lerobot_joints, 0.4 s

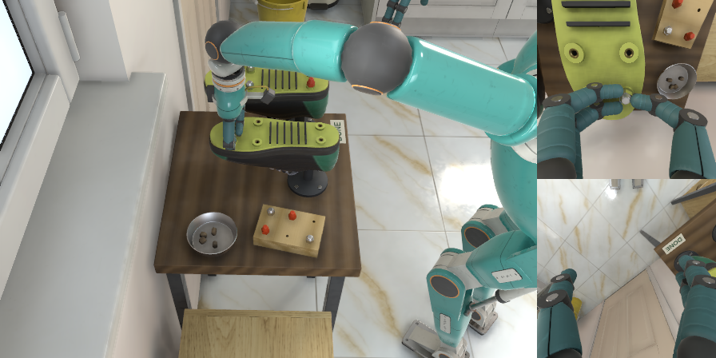R joints 115 44 -64 104 103 -100 -2, 420 -16 260, 0 0 -100, 0 100 0, 126, tips 0 -75 146, 12 74 147, -12 74 147. L joints -39 141 33 75 -47 65 130, 516 454 164, -1 0 -100, -60 80 1, 8, tips 0 13 130, 12 -12 131, -12 -11 130. Torso joints 425. Base. Camera -37 994 971, 41 -48 -77, -76 -65 1
{"right_j1.pos": 115.4, "right_j2.pos": 43.7, "right_j3.pos": -64.5, "right_j4.pos": 104.0, "right_j5.pos": 103.3, "right_j6.pos": -99.5, "right_j7.pos": -2.2, "right_grip.pos": 100, "right_thumb_x.pos": 0.0, "right_thumb_y.pos": -74.9, "right_thumb_z.pos": 145.6, "right_index_x.pos": 11.5, "right_index_y.pos": 73.6, "right_index_z.pos": 146.7, "right_middle_x.pos": -11.5, "right_middle_y.pos": 73.6, "right_middle_z.pos": 146.7, "left_j1.pos": -39.2, "left_j2.pos": 141.0, "left_j3.pos": 33.4, "left_j4.pos": 74.5, "left_j5.pos": -46.6, "left_j6.pos": 65.4, "left_j7.pos": 130.1, "left_grip.pos": 6, "left_thumb_x.pos": 0.0, "left_thumb_y.pos": 13.4, "left_thumb_z.pos": 130.0, "left_index_x.pos": 11.5, "left_index_y.pos": -11.7, "left_index_z.pos": 130.5, "left_middle_x.pos": -11.5, "left_middle_y.pos": -11.5, "left_middle_z.pos": 130.5, "t1.pos": 424.8, "forward.pos": 0.0, "left.pos": 0.0, "turn_left.pos": 0.0}

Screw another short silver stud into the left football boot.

{"right_j1.pos": 115.5, "right_j2.pos": 43.6, "right_j3.pos": -64.4, "right_j4.pos": 104.0, "right_j5.pos": 103.3, "right_j6.pos": -99.6, "right_j7.pos": -2.1, "right_grip.pos": 100, "right_thumb_x.pos": 0.0, "right_thumb_y.pos": -74.9, "right_thumb_z.pos": 145.6, "right_index_x.pos": 11.5, "right_index_y.pos": 73.6, "right_index_z.pos": 146.8, "right_middle_x.pos": -11.5, "right_middle_y.pos": 73.6, "right_middle_z.pos": 146.8, "left_j1.pos": -41.4, "left_j2.pos": 139.2, "left_j3.pos": 38.4, "left_j4.pos": 74.6, "left_j5.pos": -50.3, "left_j6.pos": 67.0, "left_j7.pos": 106.9, "left_grip.pos": 2, "left_thumb_x.pos": 0.0, "left_thumb_y.pos": 13.6, "left_thumb_z.pos": 129.5, "left_index_x.pos": 11.5, "left_index_y.pos": -5.4, "left_index_z.pos": 130.5, "left_middle_x.pos": -11.5, "left_middle_y.pos": -6.6, "left_middle_z.pos": 130.5, "t1.pos": 424.2, "forward.pos": -0.1, "left.pos": -0.1, "turn_left.pos": 0.0}
